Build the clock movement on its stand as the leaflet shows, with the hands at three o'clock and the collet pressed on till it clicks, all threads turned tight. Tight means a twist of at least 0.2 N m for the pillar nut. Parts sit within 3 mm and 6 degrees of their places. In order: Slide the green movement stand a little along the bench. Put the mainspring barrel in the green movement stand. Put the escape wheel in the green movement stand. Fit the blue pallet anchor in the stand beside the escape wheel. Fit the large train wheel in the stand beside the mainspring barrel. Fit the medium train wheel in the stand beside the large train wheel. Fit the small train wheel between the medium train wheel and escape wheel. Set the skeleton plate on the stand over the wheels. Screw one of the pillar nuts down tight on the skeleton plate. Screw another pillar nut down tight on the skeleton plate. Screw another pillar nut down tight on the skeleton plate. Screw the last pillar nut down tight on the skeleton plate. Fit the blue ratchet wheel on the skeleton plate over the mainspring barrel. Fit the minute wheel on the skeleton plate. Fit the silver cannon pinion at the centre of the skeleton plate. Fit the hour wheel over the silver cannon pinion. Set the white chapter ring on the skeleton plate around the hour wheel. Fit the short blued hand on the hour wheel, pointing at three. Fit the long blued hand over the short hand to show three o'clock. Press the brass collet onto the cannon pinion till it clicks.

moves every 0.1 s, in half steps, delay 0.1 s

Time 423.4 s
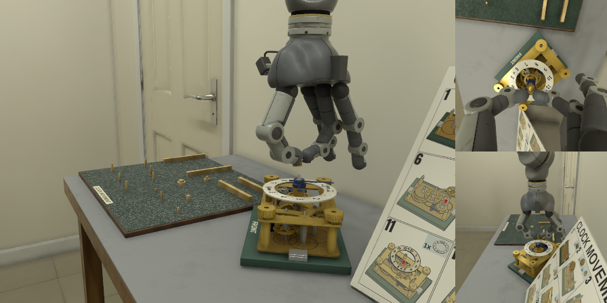C513 R526534384499600499584501555005t500484658i530594676m500512660r470595676e453401373

hold
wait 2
R494490501502500502500
R485480503504500503500
R472482508505502503500
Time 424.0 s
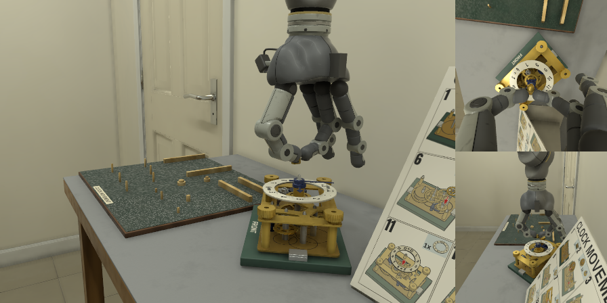C513 R525533385498600500584501555005t500484658i530594676m500512660r470595676e452400372

R458492514505502503500
R445502517504500503500t500504497m500495498e471480500
R430506520504500503500e467480503
R413508527505502505500e459476500
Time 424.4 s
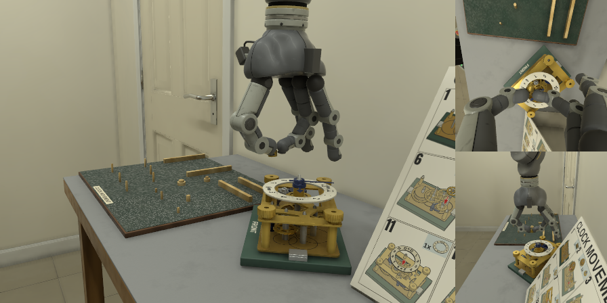C513 R515532388496600504584501554005t500484658i530594676m500513660r470595676e448396371

R400510530505502505500
R397512532505502503500
R395512533505502503500
R395512532
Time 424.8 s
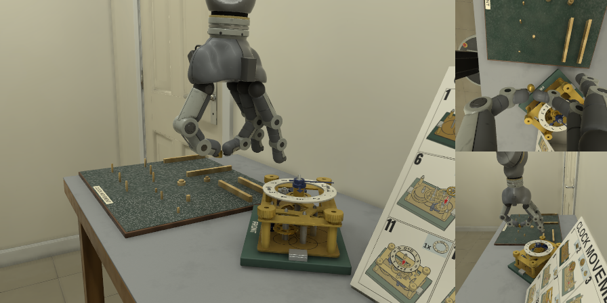C513 R491535396494599509585501552005t500484657i530594676m500513661r470595676e436389370

R397512532504500503500
R404516531505502505500
R415524527507502506500
R435544519
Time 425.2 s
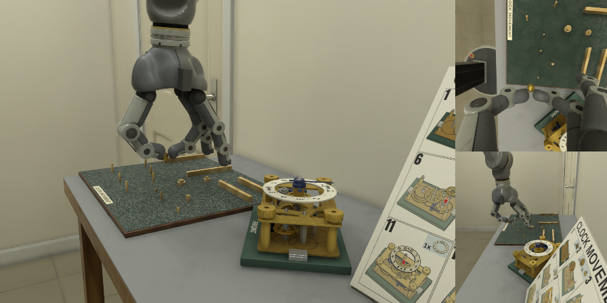C513 R471538402492599511586501552005t500484657i530594676m500513661r470595676e429386369

R452558513505500503500
R474554507
R493538503
R498518500
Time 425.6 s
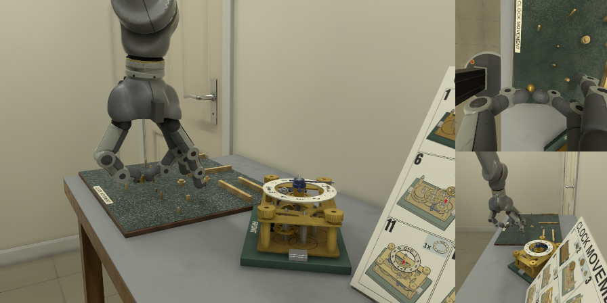C513 R463549404491599514586501551005t500484657i530594676m500513661r470595677e434390373

hold
R500498500
hold
hold
Rt500503499m500493496
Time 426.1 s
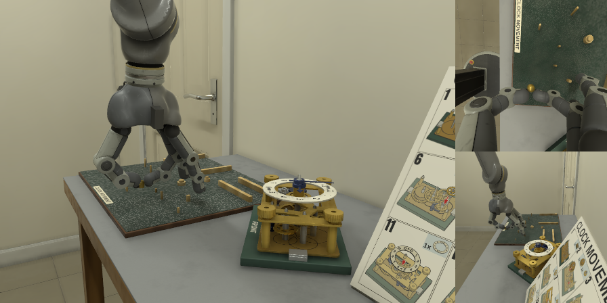C513 R462550404490598514586501552005t500484657i530594676m500513661r470595677e436391373

hold
R500500500
hold
hold
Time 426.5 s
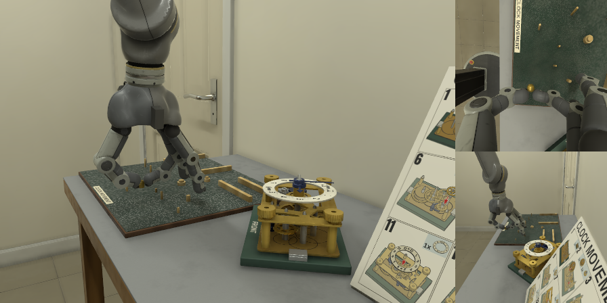C513 R462550404490598514586501552005t500484658i530594676m500513660r470595677e436391373

Ri500505498m500494497r500505498
hold
Ri500505498r500505498
Ri500505498r500505498
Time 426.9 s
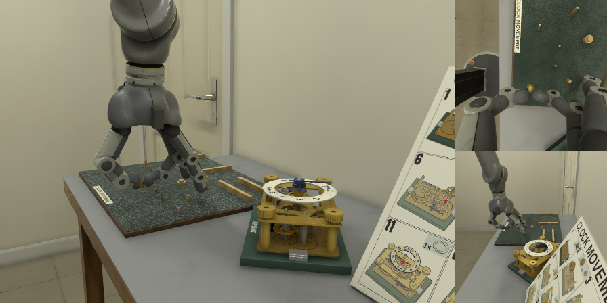C513 R462550404490598514586501552005t500484658i530599674m500512660r470599675e436391373

Ri500505498r500505497
Ri500505497r500505497
Ri500505497r500505497
hold
hold
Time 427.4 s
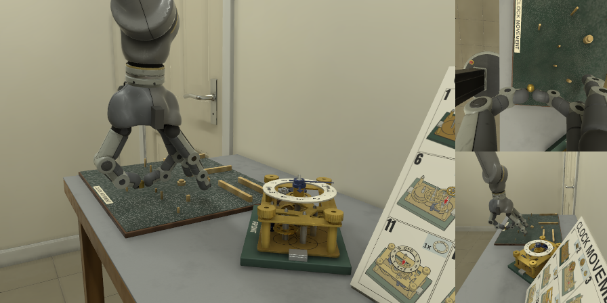C513 R462550404490598514586501552005t500484658i530605671m500512660r470606671e436391373

R500510500
R500522500e514514513
R500534500e523522517
R500540500
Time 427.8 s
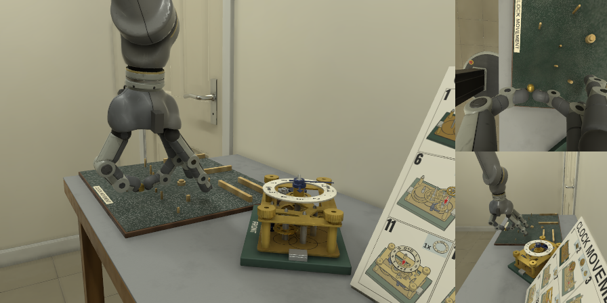C513 R462553404490598514586501552005t500484658i530607670m500512660r470608670e439394376

R502534498
R502522498
R498516500
R498512500i500504497r500504497
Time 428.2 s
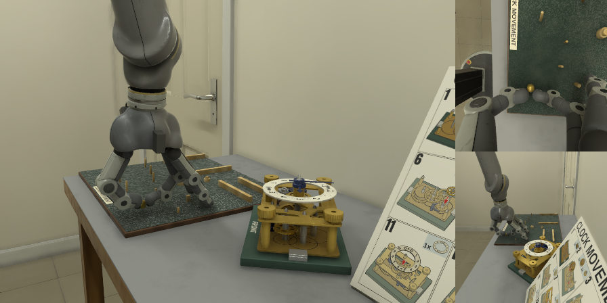C513 R463560404491599514586501552005t500484658i530607670m500512660r470609670e443398377

R500510500r500504497
R502508500i500504497r500504497
Ri500504497r500504497
Ri500504497r500504497
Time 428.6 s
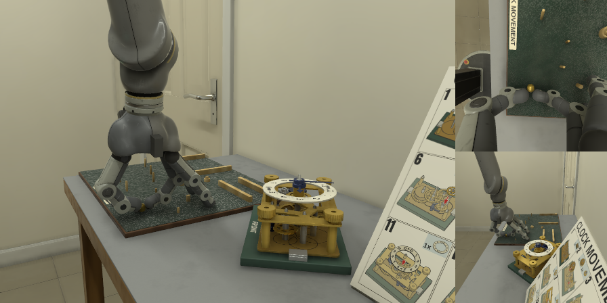C513 R462561404492599515586499551005t500484658i530611667m500512660r470614666e445398376

Rt500503499m500495498
Rt500501499i500499501m500498499r500499501
Rt500499500i500497502m500501500r500497502
Rt500498500m500503500
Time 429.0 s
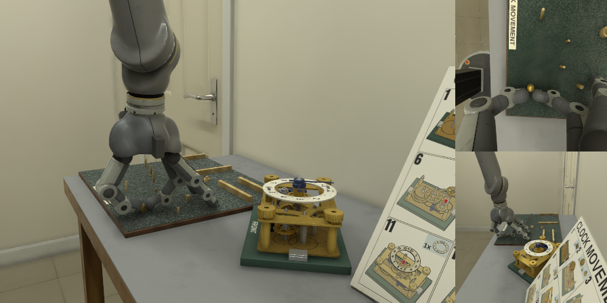C513 R463561404491599515586500552005t500484658i530614665m500512661r470618663e445399377

Rt500496500m500504500
Rt500495500m500505500
Ri500506496m500505500r500502499
Rt500498500i500509494r500505496
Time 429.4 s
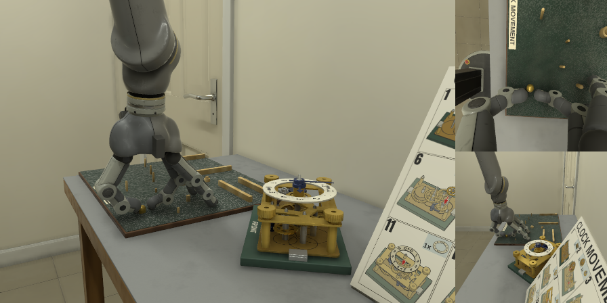C513 R463561404491599515586500552012t500481658i530611667m500516660r470617663e445399377

Ri500510493r500506495
Ri500507494r500504496
R500498500i500504496r500505496
R500490500
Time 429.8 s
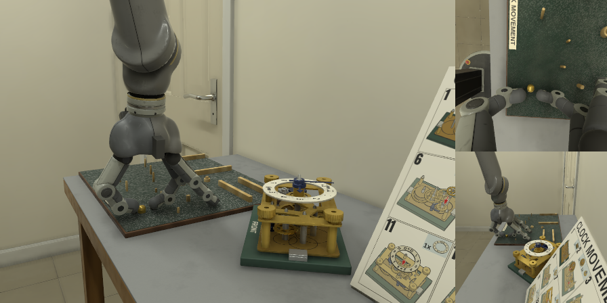C513 R462561404490598514586501552017t500478658i530622659m500520661r470621660e445399377

R500478502i500502498r500503497
R497464505493498494500
R494456507484496490500e411474525
R492458511482496488500e409482526
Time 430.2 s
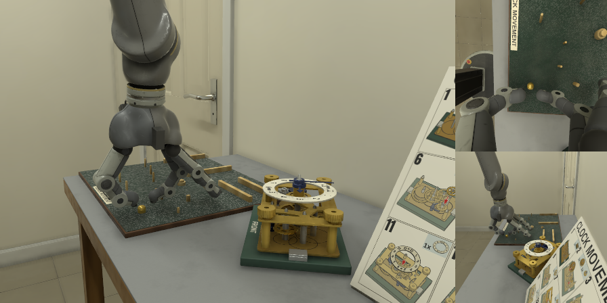C513 R462555405493599511585500552018t500478658i530624657m500520661r470625657e434394379

R496466509482498488500e412492529
R499480506486498491500e434500525
R499492504e467502514
hold
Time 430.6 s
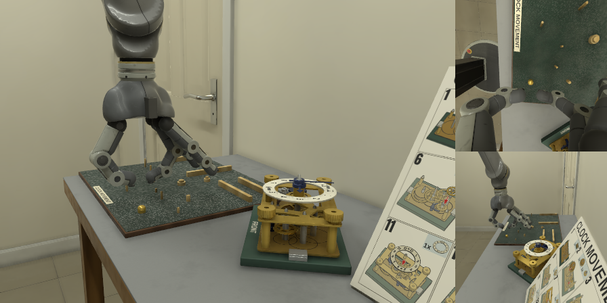C513 R461549406500600500584500554018t500478658i530624657m500520661r470625657e420393383

hold
hold
hold
hold
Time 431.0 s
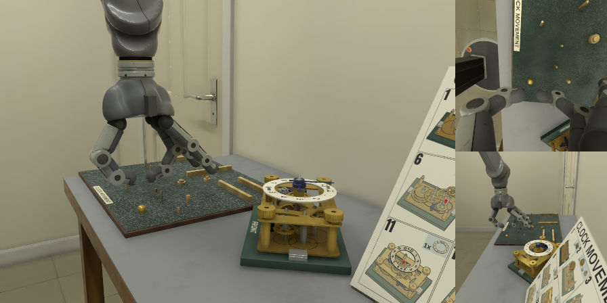C513 R462549406500600500584500554018t500478658i530624657m500520661r470625657e420393383

hold
R500514498t500499500
R500530498500498500500
R500544498
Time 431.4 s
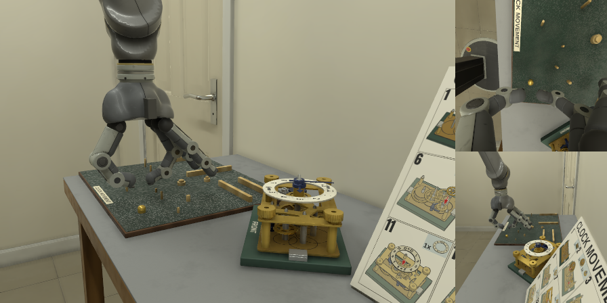C513 R461552406500600500584500554018t500478658i530624657m500520661r470625657e421394384

R500548498
R500540498
R500526500
R500512500
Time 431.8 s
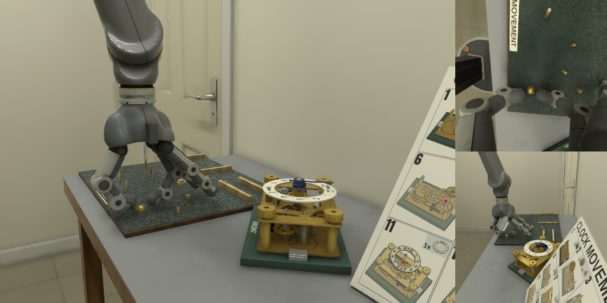C513 R462561406500600499584500555018t500478658i530624657m500520661r470625657e427400388

hold
hold
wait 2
Rt500505500m500494499
hold
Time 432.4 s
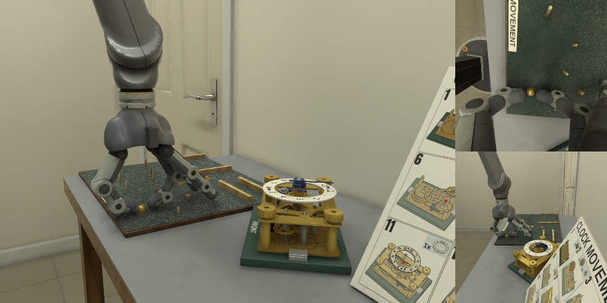C513 R461562406500600500584500555017t500478658i530624657m500519660r470625657e428401389

Rt500505500
Rt500504500m500495500
Rt500503500m500496500
Rt500501500m500500501
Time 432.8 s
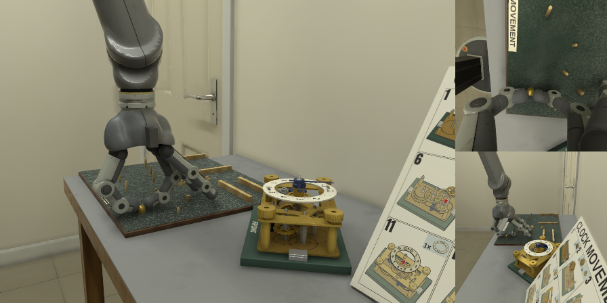C513 R462562406500600500584500555006t500483658i530624657m500513660r470625657e428401389

Rt500500499i500499501m500498499r500498501
Rt500502498i500496504m500496497r500493506
R500496500i500493506r500493506
R500486500t500503499i500492506m500495498r500493506
R500468500i500492506r500492506
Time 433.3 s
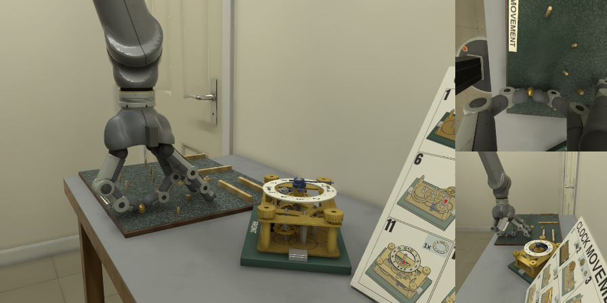C513 R462561406500600500584500555006t500483658i530619661m500512660r470619662e428401388

R500450500t500504498i500492506m500494497r500492506
R500446500i500492505m500494497r500492505
R500458498i500492505r500492505
R500474500i500492505r500492505
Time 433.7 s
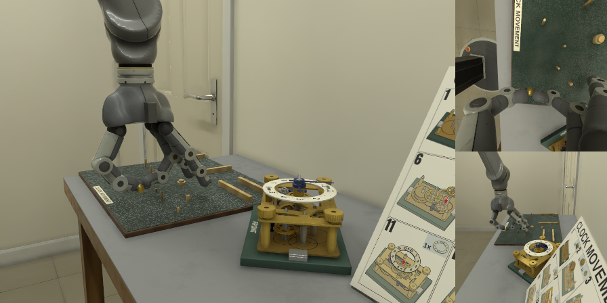C513 R461551406500600500584500555005t500483658i530609668m500512660r470609669e422394384

Ri500492505r500492505
Ri500492505r500492504
Ri500492504
Rr500496502
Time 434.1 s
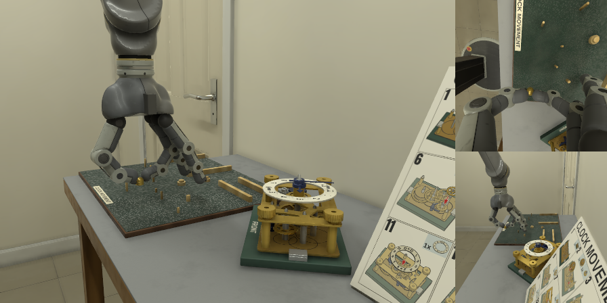C513 R461549406500600500584500555005t500483658i530600674m500512660r470599674e420393382

R504492499r500496502
R509482496
R520474494
R533476488
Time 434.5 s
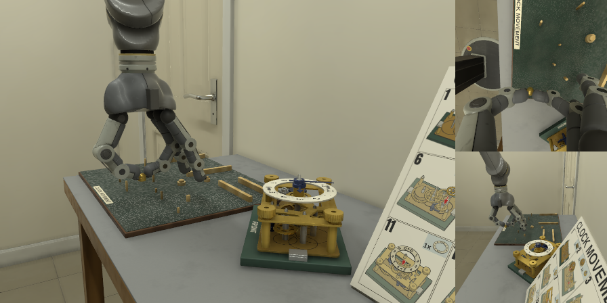C513 R463546405500600500584500555005t500483658i530596676m500512660r470595676e420392381

R551478482
R566480477
R581480474e532504492
R594478468
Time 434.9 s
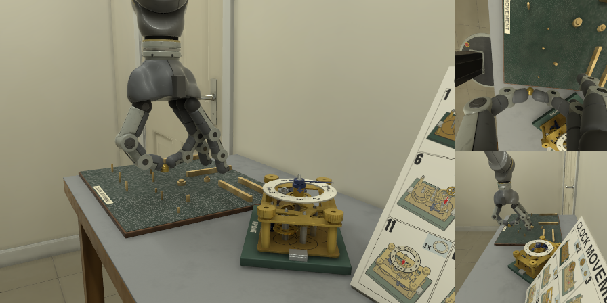C513 R478541400500600500584500555005t500483658i530596676m500512660r470595677e426390378

R601476468
R605476467
R603476464
R601476466
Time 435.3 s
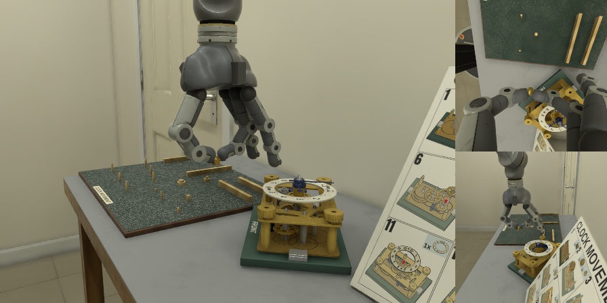C513 R500535393500600500584501555005t500483658i530596676m500512660r470595677e437393375

R596476469
R590478472
R577486475
R561498480
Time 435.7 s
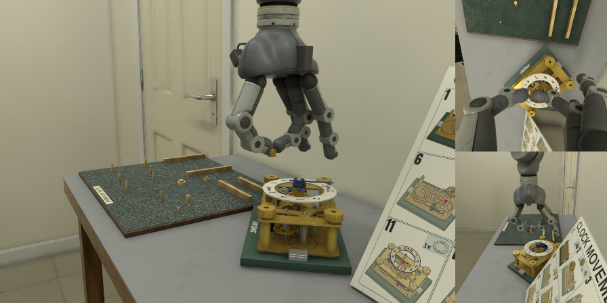C513 R518531387499600500584501555005t500483658i530596676m500512660r470595677e445396373

R542510486
R522520492
R511520496
R504510499
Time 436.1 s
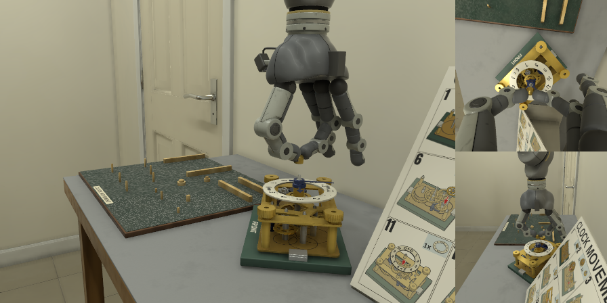C513 R526534385499600500584501555005t500483658i530596676m500512660r470595677e452400372

R500502500500500498500
hold
hold
hold
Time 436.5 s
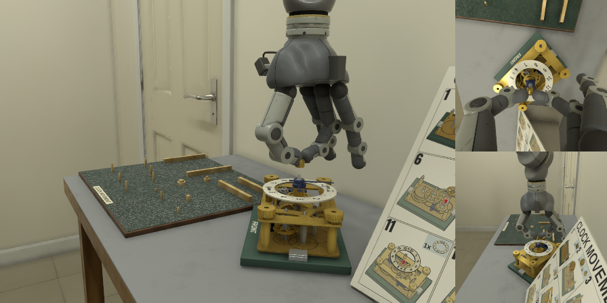C513 R526535385500600500584500555005t500483658i530596676m500512660r470595677e452401372

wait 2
R500506500e498506510
R500512500e500508512
R500514500498500500500e503508507
R500512500
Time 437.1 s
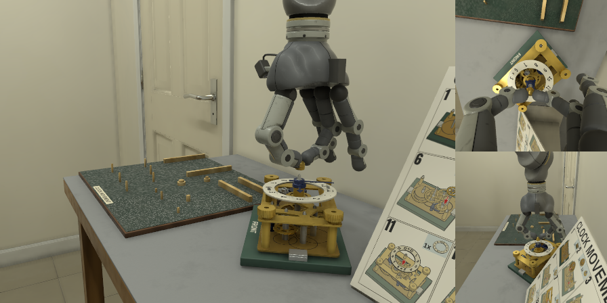C513 R526536385500600500584500555005t500483658i530596676m500512660r470595677e452402374

R500510500
R500510500
hold
hold
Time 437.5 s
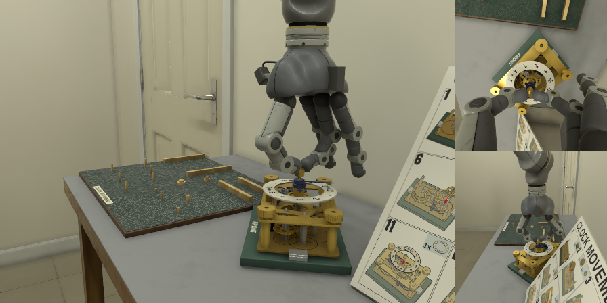C513 R526538385500600499584500555005t500483658i530596676m500512660r470595677e453403374

hold
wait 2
Rt500508496i500504498m500488494r500505497
R500500500t500514492i500505497m500479487r500506497
R500504500t500517489i500503499m500474482r500504498
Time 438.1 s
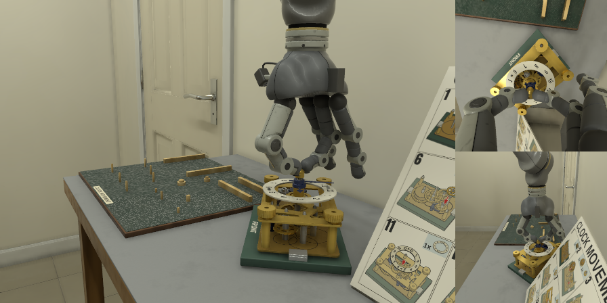C513 R526539385500600499584500555005t500483658i530596676m500512660r470595676e453403374

R500508500i500499501r500499500
R500512500t500518488i500496502m500473481r500497501
R500516500r500497502
R500520500500500500500t500518489i500497501r500498501
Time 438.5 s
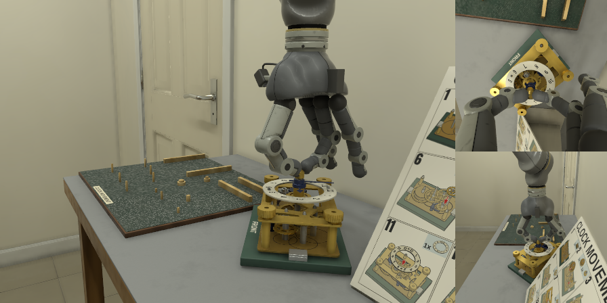C513 R526539385501600499584500555005t500483658i530598675m500512660r470597675e454403375

R500524500
R502526500
R502530500
hold
